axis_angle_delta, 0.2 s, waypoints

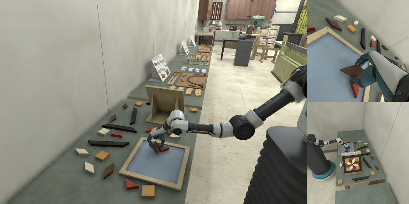R 645 -225 63, 0 0 -100, 98 -22 0, 36, tips 15 20 124, 24 71 125, 7 71 125, -10 43 56, -22 42 51. Base. Camera 587 611 745, 8 -90 -43, -99 -10 1

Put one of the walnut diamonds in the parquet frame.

position: 0.0 0.0 -0.8; rotation: -0.35 0.62 -0.70 0.4; gripper: 2.1; thumb: 0.1 1.3 -0.3; index: -0.1 -0.7 -0.2; middle: 0.0 -0.6 -0.2; ring: 0.0 -0.1 0.0; little: 0.0 0.0 0.0
base: 0.0 0.0 0.0
